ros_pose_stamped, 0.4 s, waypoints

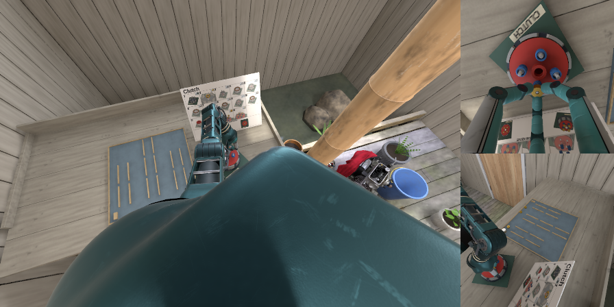R 346 -392 95, 0 0 -100, 98 17 0, 16, tips 0 -16 152, 14 8 151, -14 8 151. Base. Head -53 63. Camera 69 -51 885, 28 -36 -89, -79 -61 0
pose: {position: {x: 0.3464, y: -0.3916, z: 0.0955}, orientation: {x: 0.642, y: 0.766, z: -0.002, w: 0.002}}
gripper: {position: 0.0159}
thumb: {thumb_x: 0.0000, thumb_y: -0.0163, thumb_z: 0.1519}
index: {index_x: 0.0142, index_y: 0.0082, index_z: 0.1510}
middle: {middle_x: -0.0139, middle_y: 0.0080, middle_z: 0.1514}
base: {forward: 0.0000, left: 0.0000, turn_left: 0.000}
head: {pan: -0.918, tilt: 1.097}

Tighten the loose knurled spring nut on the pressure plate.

pose: {position: {x: 0.3468, y: -0.3907, z: 0.0958}, orientation: {x: 0.565, y: 0.825, z: -0.001, w: 0.001}}
gripper: {position: 0.0145}
thumb: {thumb_x: 0.0000, thumb_y: -0.0173, thumb_z: 0.1518}
index: {index_x: 0.0144, index_y: 0.0083, index_z: 0.1502}
middle: {middle_x: -0.0149, middle_y: 0.0080, middle_z: 0.1514}
base: {forward: 0.0001, left: 0.0000, turn_left: 0.001}
head: {pan: -0.916, tilt: 1.097}
